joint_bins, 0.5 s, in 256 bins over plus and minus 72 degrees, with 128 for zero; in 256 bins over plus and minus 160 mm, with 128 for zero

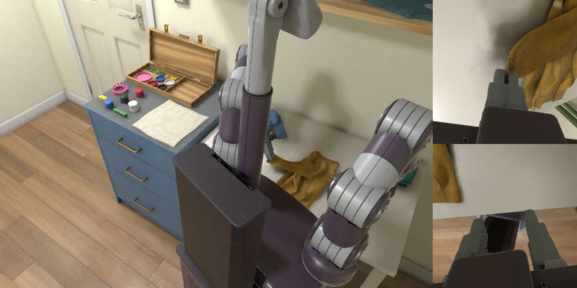R joints -5 -3 39 112 21 36 -27, 335 -118 923, -5 20 -98, 26 -94 -21, 46. L joints 35 22 46 96 46 39 -67, 348 268 817, 9 -49 -87, 14 -85 50, 3. Torso joints 663. Base. Camera -410 -323 1751, 46 57 -68, 78 -63 0

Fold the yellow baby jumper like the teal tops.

128 128 128 128 128 128 128 126 110 105 123 151 116 117 145 3 128 128 128 128
